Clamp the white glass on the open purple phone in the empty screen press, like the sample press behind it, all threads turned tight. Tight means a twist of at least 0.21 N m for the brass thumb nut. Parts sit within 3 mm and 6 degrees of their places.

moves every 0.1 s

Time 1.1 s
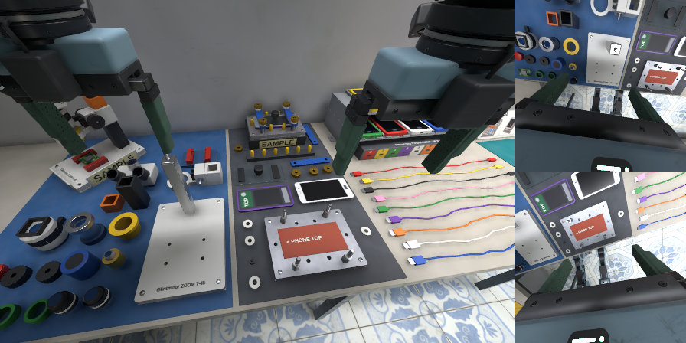C545 R544544296501600500600499503110e616506275 L457541302501600499600500504110e391506270

hold
B505501500
B516503500
B525505500
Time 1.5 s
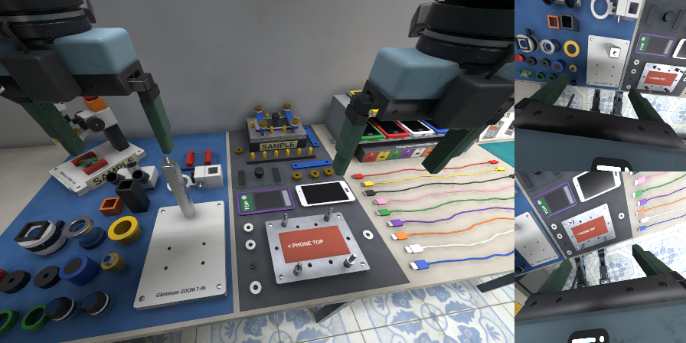C544 R544543296501600500600499503110e616506274 L457540302500600500600500504110e391506269

B525506500
B515503500
hold
hold
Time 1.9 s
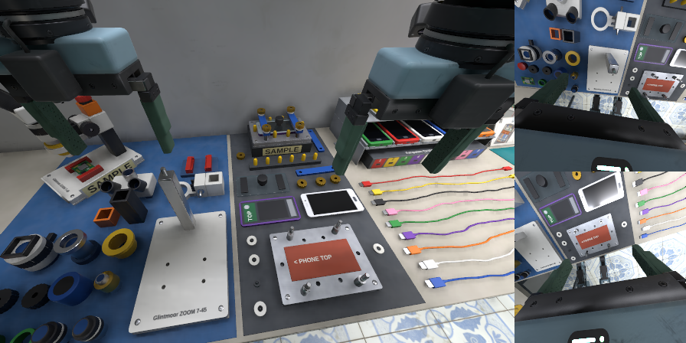C545 R544544296501600500600499503110e616506275 L457541302501600499600499504110e390506270

hold
hold
hold
hold
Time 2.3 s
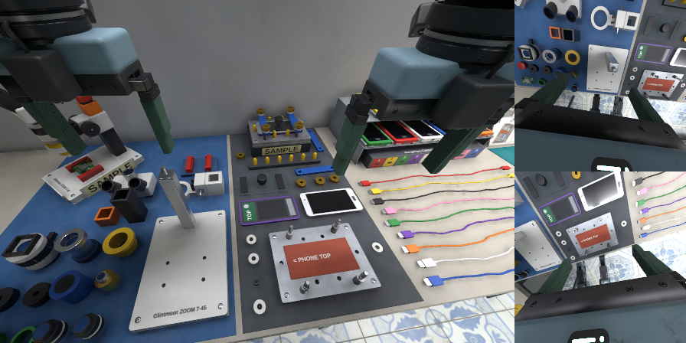C545 R544544296501600500600499503110e616506274 L457541302501600499600499504110e391506269

hold
R500500504500500500497 L494498495
R500501510500500501490 L487497490501500501500
R501502519500499501500 L476498481
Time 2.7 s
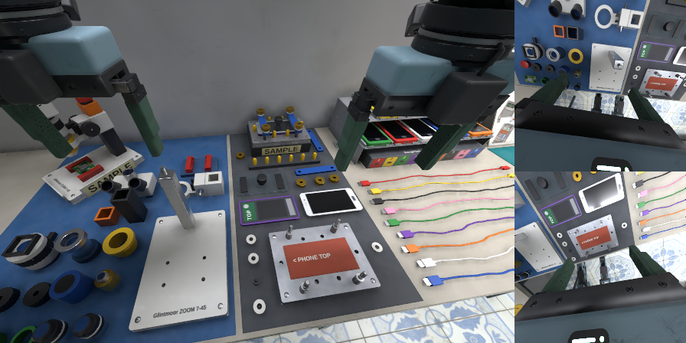C545 R544544299500600500600500504100e616507275 L453540298500600500600500504110e388506267

R502504527500499500489 L468499473
R502511533500498500500 L462499468
R502519538501498500489e494510510 L460500467
R502526540e491511512 L461500468
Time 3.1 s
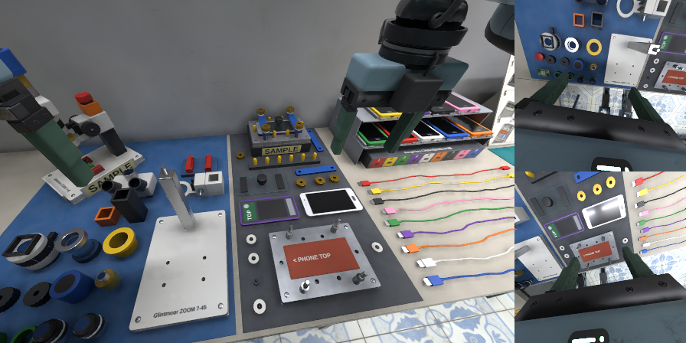C545 R545550314500600500600500506078e613511279 L437540285500600501600500504110e375512254

R503530541500498500490e490515514 L464499470
R503532541500498500500e490517514 L473500478
R503533541501498500489e488516514 L484500487
R503534541 L493500494
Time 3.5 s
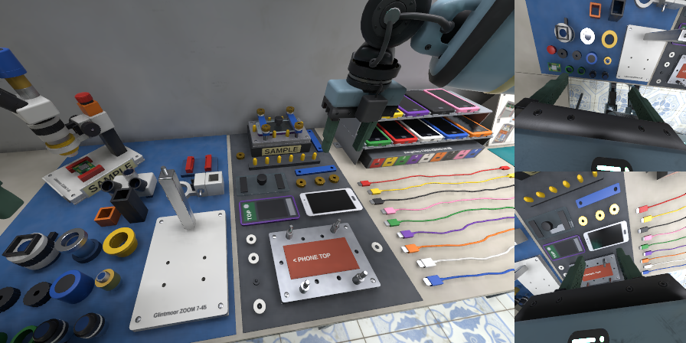C545 R546564332500600499600500509057e608518286 L427540276500600501600500504110e366517242

R503533541501499500489 L498500498
R502532541501498500500
R502533541501498500489
R502533540500498500500
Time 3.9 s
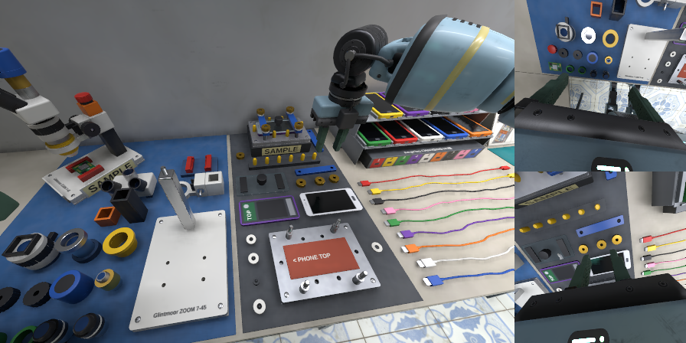C545 R548579350500600499599500512035e600526292 L426540276500600500600500504110e366518242

R502533540500498500493
R502529536
R501525531501499500497
R501517521
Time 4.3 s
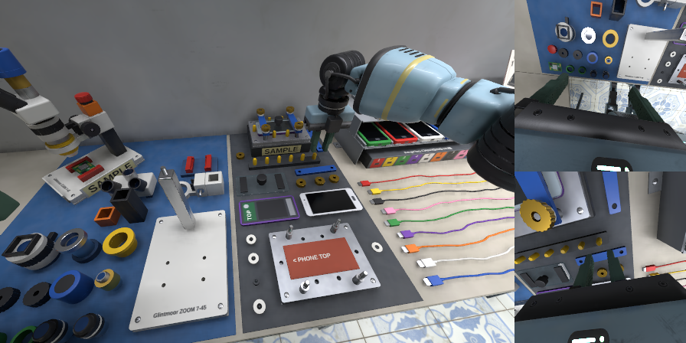C545 R548591364500600499599500514025e587534298 L426540276500600500600500504110e366518242

R501510513
R500504506
hold
R500500500501500500500
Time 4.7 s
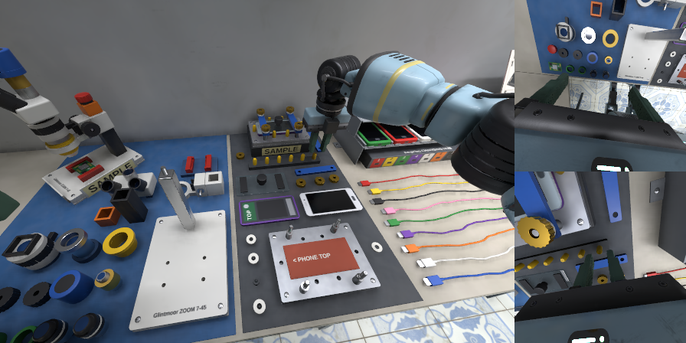C545 R548593367500600500599500514025e584536299 L426540276500600500600500504110e366518242

hold
hold
hold
R499503501
R499507502
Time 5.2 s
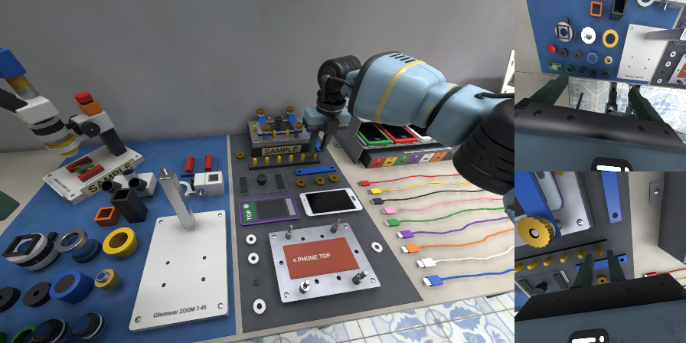C545 R548593367500600500599500514025e584536299 L426540276500600500600500504110e366518242

R499513502
R499516501
R500514500
R500509500
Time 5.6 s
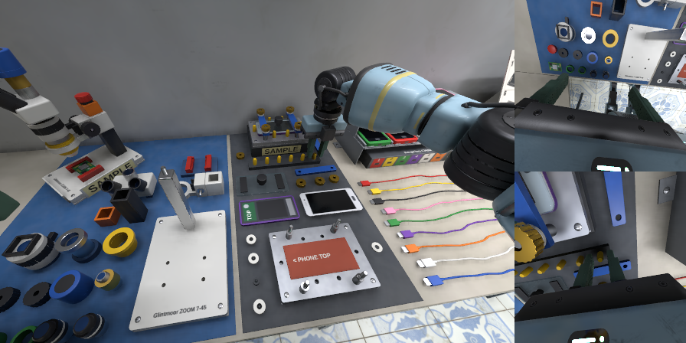C545 R548599367500600500599500514025e583539299 L426540276500600500600500504110e366518242

R500504500
hold
hold
R501500500500499501475
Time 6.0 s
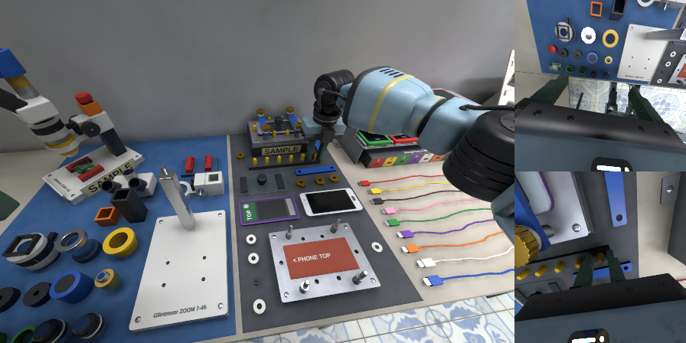C545 R548600367500600500599500514025e583540299 L426540276500600500600500504110e366518242

hold
R500500500500500500500
hold
hold
hold
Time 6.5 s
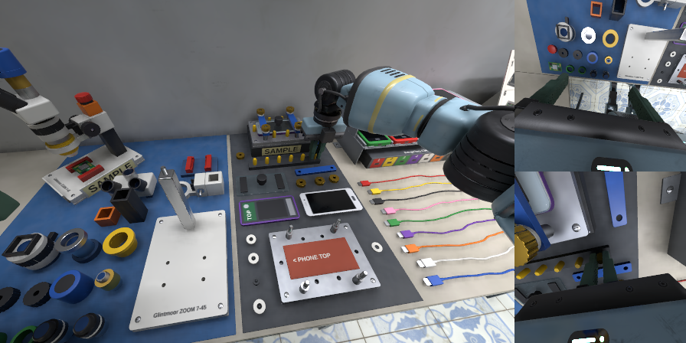C545 R548600367500600500599500515010e584540299 L426540276500600500600500504110e366518242

R500494500
R500486500
R500479497
R501477492
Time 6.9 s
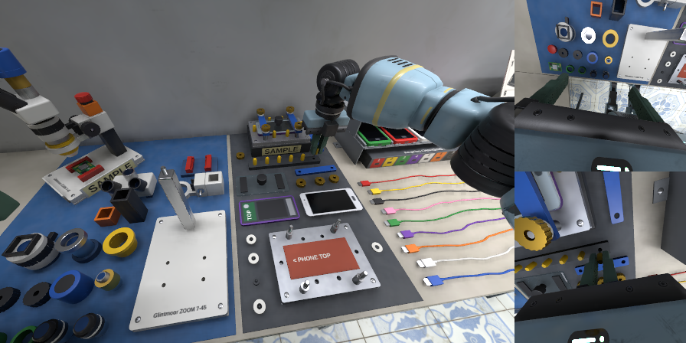C545 R548594366500600500599500515010e584537299 L426540276500600500600500504110e366518242

R502485479e525486492
R503493465
R505498454499500500500
R505499449
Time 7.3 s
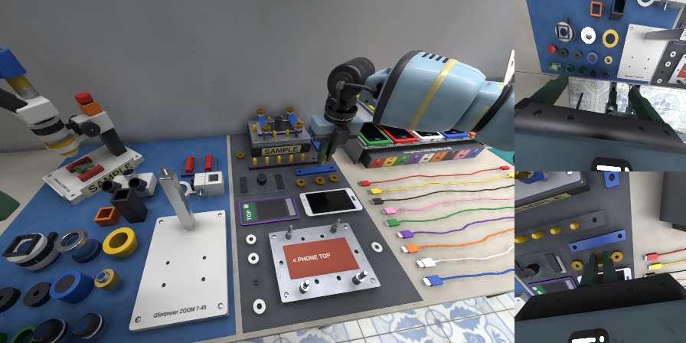C545 R550591350500600500599500515010e599532294 L426540276500600500600500504110e366518242

R505500446
R506500444e536496479
R506500445e532494477
R505500445
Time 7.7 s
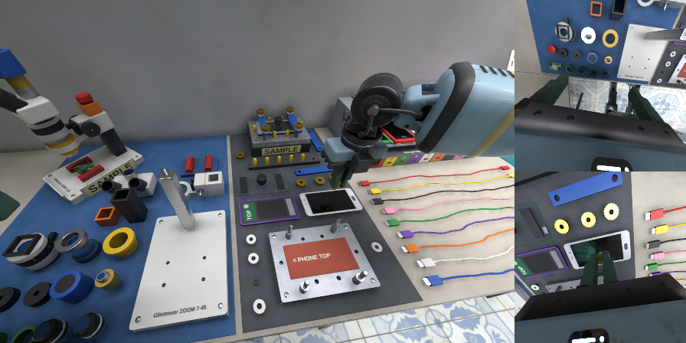C545 R552591326500600501599500515010e615531284 L426540276500600500600500504110e366518242

R505501444
R505501444
R505503446
R505505450e517501482
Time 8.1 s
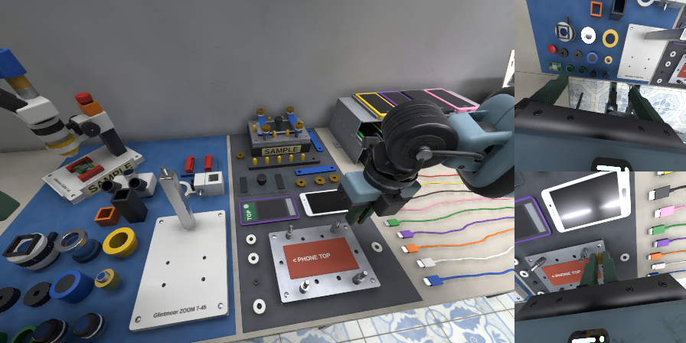C545 R555591302500600500599500515010e626531275 L426540276500600500600500504110e366518242

R504505462e513499486
R502504475499499500500
R501505488
R500507496
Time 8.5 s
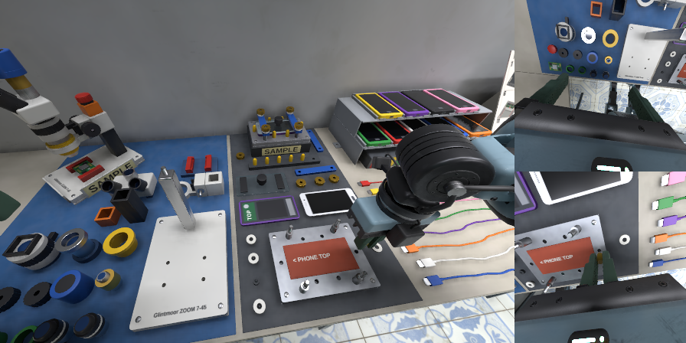C545 R556594293500600499599501515010e630532271 L426540276500600500600500504110e366518242

R500507500
R500505500
R500503500
hold
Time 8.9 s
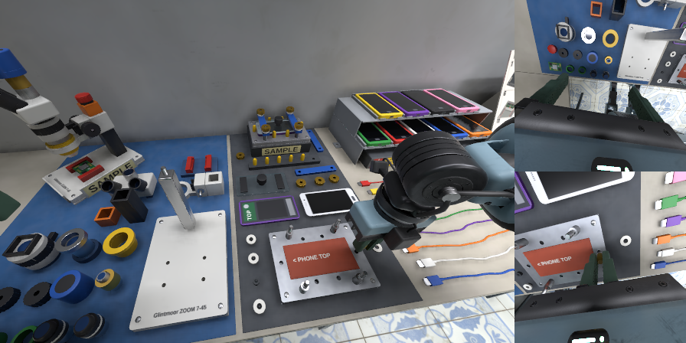C545 R556596293500600499599501516010e630533271 L426540276500600500600500504110e366518242

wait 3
R499501500
R498503499501501499500
R498506499
R499507500
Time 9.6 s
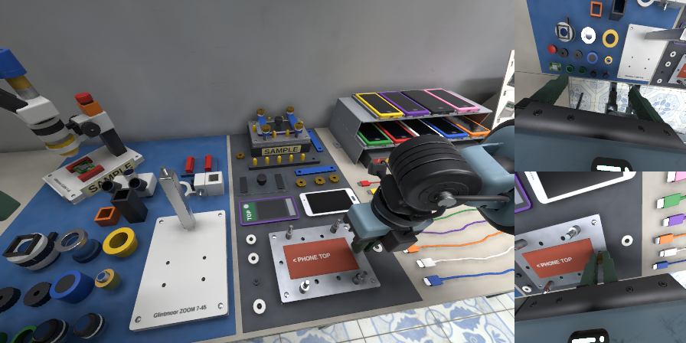C545 R555597293501600500599499515010e629533272 L426540276500600500600500504110e366518242

R500507500
R500506500
R500504500
R500503500
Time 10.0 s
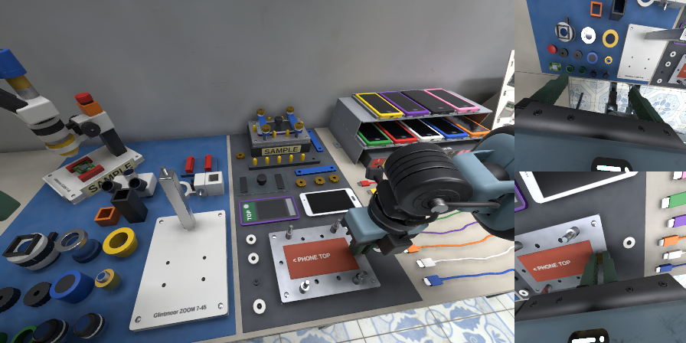C545 R555600293500600500599500515010e629535272 L426540276500600500600500504110e366518242

hold
hold
R500501500500500500510
R500501500500500500508
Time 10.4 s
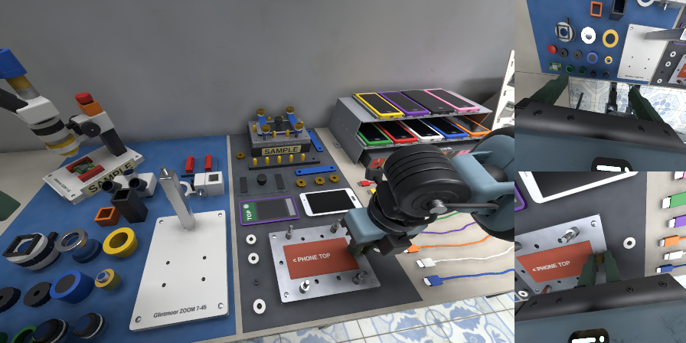C545 R555600293500600500599500515020e629535272 L426540276500600500600500504110e366518242

hold
hold
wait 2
R500494500
R500486501
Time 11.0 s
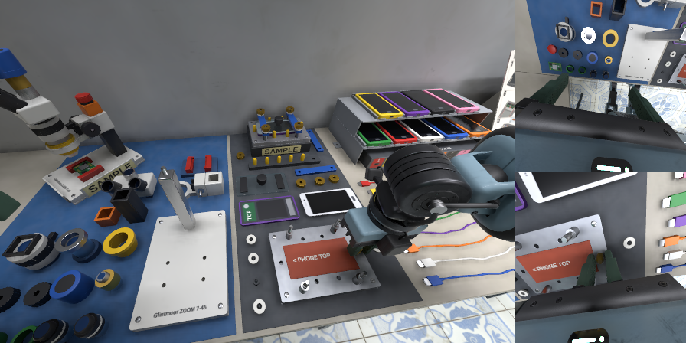C545 R555599292500600500599500515018e629535272 L426540276500600500600500504110e366518242

R500476502
R499471506
R496475517e495485504
R493483529
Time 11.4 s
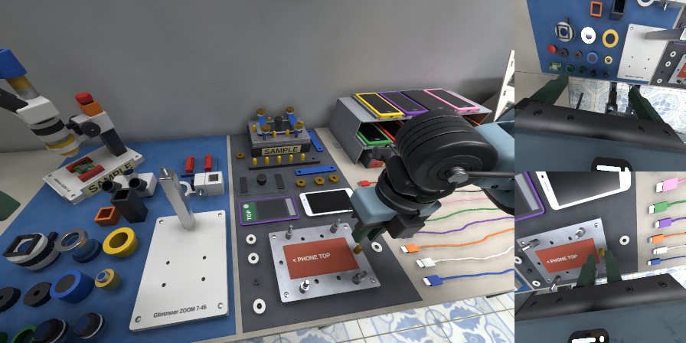C545 R555589295500600501599500515018e628529273 L426540276500600500600500504110e366518242

R491491541
R489497549500500500503
R488500552e475499522
R489501552e474500521
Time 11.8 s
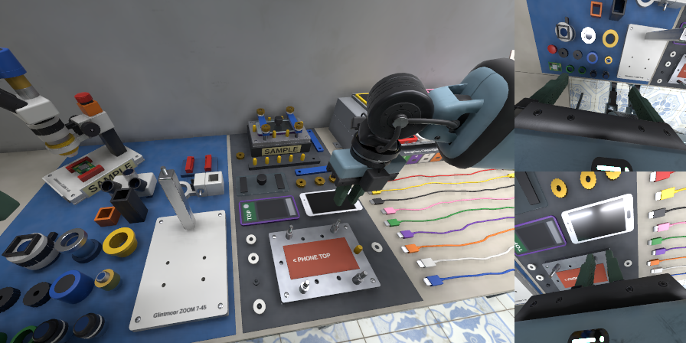C545 R550586316500600500599500515021e618528281 L426540276500600500600500504110e366518242

R489500551e473501520
R488500552e468500521
R488500553
R489501552500500501503
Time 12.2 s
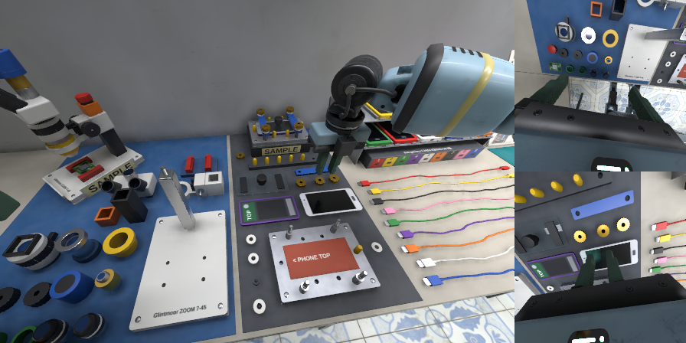C545 R545586339501600500599499515021e604529291 L426540276500600500600500504110e366518242

R489501551
R490503549501500500500
R491509543
R492515535
